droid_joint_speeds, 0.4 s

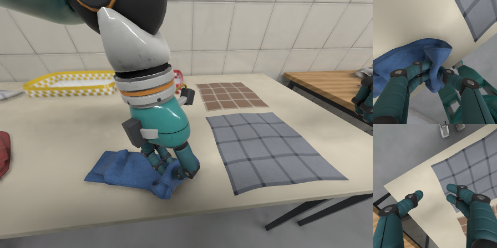R joints 62 90 -60 120 91 -79 -25, 367 -355 927, 0 -1 -100, 33 94 -1, 45, tips 0 -32 146, 12 30 147, -12 30 147. L joints 84 40 -88 116 -101 69 -32, 315 23 836, -7 -12 -99, -59 -80 13, 6, tips 0 11 144, 12 -12 145, -12 -12 145. Torso joints 484. Base. Head 0 40. Camera 193 0 1050, 77 0 -64, 0 -100 0

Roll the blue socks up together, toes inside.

[0.00, 0.00, 0.00, 0.00, 0.00, 0.00, 0.00, 0.64, 0.000, 0.000, 0.000, 0.000, 0.000, 0.000, 0.000, 0.000, 0.000, -0.17, 0.25, 0.13, -0.01, 0.18, -0.23, -0.16, 1.00, 0.000, 0.000, 0.000, 0.000, 0.000, 0.000, 0.000, 0.000, 0.000, 0.000, 0.000, 0.000, 0.000, 0.00, 0.00]
